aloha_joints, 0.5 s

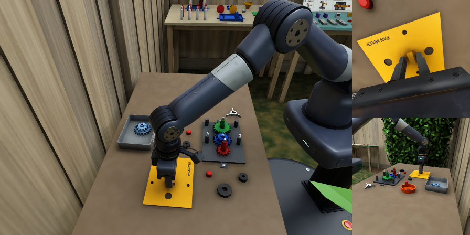R joints -13 65 54 0 61 27, 640 139 27, 0 0 -100, 24 97 0, 27. Torso joints 449. Base. Camera 671 557 617, -10 -76 -64, -99 14 -2
[-0.236, 1.142, 0.944, -0.001, 1.057, 0.480, 0.24, 0.449, 0.000, 0.000, 0.000]

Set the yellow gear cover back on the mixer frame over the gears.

[-0.236, 1.153, 0.945, -0.002, 1.044, 0.476, 0.24, 0.449, 0.000, 0.000, 0.000]
